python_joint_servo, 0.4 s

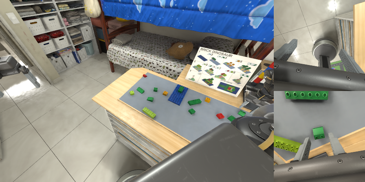R joints 69 90 -109 39 -63 30 122, 162 -866 67, 0 0 -100, 97 24 0, 47. L joints 129 20 -129 79 -75 40 142, 592 259 360, 0 0 -100, 0 -100 0, 110. Torso joints 735. Base. Head -26 46. Camera 123 -35 652, 63 -30 -72, -44 -90 0
right.servo_j([1.210, 1.571, -1.901, 0.679, -1.092, 0.522, 2.135])
right.gripper.move(0.047)
left.servo_j([2.252, 0.346, -2.246, 1.380, -1.306, 0.698, 2.477])
left.gripper.move(0.110)
torso.move(0.735)
base.move(0.000, 0.000, 0.000)
head.move(-0.451, 0.801)

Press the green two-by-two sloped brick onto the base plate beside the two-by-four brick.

right.servo_j([1.108, 1.533, -1.967, 0.665, -0.937, 0.628, 2.254])
left.servo_j([2.251, 0.345, -2.247, 1.378, -1.306, 0.698, 2.477])
